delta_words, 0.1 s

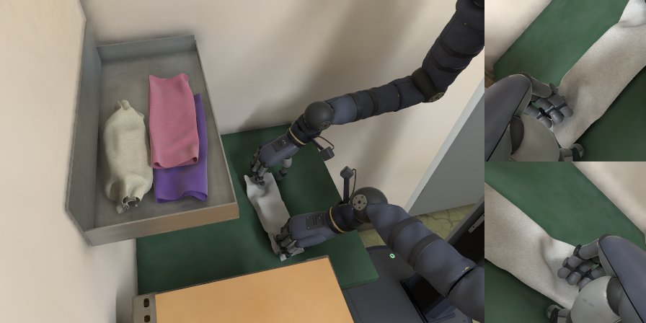R 75 801 613, -8 100 -3, -95 -8 -30, 34, tips 15 22 124, 21 71 125, 4 71 125, -12 72 121, -28 74 109. L 130 801 420, -8 100 0, 100 8 -1, 34, tips 14 -22 124, 21 -71 125, 4 -71 125, -12 -72 122, -28 -73 109. Camera 818, 0 76 64, 100 1 0

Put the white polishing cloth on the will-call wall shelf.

R left 2 down 2 tipaway 0 close 5t501506500i500499500m500498500r500494500l500494500 L left 1 down 3 tipaway 0 close 5t501495499i500503499m500502499r500506500l500505500
